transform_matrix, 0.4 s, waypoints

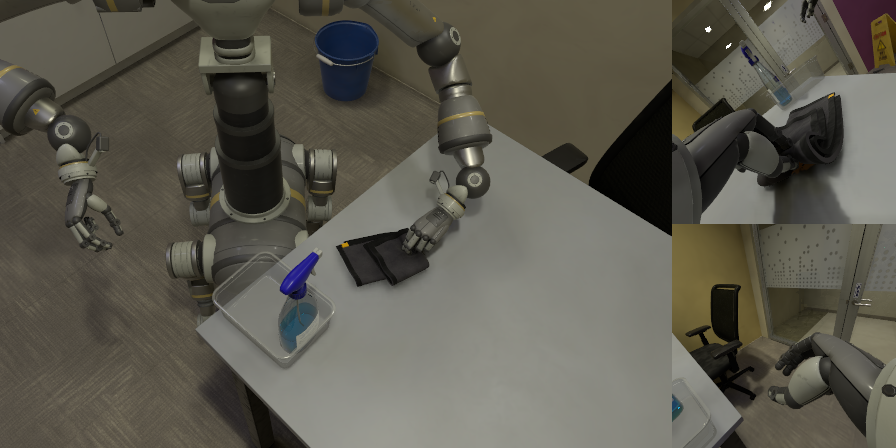R 439 -221 224, 38 61 -70, 88 -47 6, 22, tips 13 22 104, 20 56 105, 5 57 105, -8 34 56, -18 33 50. L 354 363 21, 20 -36 -91, -62 67 -41, 3, tips 13 -28 105, 21 -43 106, 6 -43 105, -9 -36 47, -18 -35 43. Camera 1089 126 1119, -59 6 -80, 7 100 2
right matrix: 0.294 0.878 0.377 0.439 0.638 -0.475 0.606 -0.221 0.711 0.062 -0.700 0.224; gripper: 0.022; thumb: 0.013 0.022 0.104; index: 0.020 0.056 0.105; middle: 0.005 0.057 0.105; ring: -0.008 0.034 0.056; little: -0.018 0.033 0.050
left matrix: -0.759 -0.620 0.202 0.354 -0.645 0.672 -0.364 0.363 0.090 -0.406 -0.909 0.021; gripper: 0.003; thumb: 0.013 -0.028 0.105; index: 0.021 -0.043 0.106; middle: 0.006 -0.043 0.105; ring: -0.009 -0.036 0.047; little: -0.018 -0.035 0.043

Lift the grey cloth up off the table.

right matrix: 0.295 0.878 0.377 0.440 0.638 -0.475 0.606 -0.220 0.711 0.062 -0.700 0.224; index: 0.020 0.057 0.105
left matrix: -0.758 -0.621 0.199 0.330 -0.646 0.673 -0.361 0.340 0.091 -0.402 -0.911 0.018; gripper: 0.000; thumb: 0.019 -0.068 0.083; index: 0.015 -0.024 0.096; middle: 0.004 -0.025 0.094; ring: -0.008 -0.036 0.047; little: -0.018 -0.034 0.043
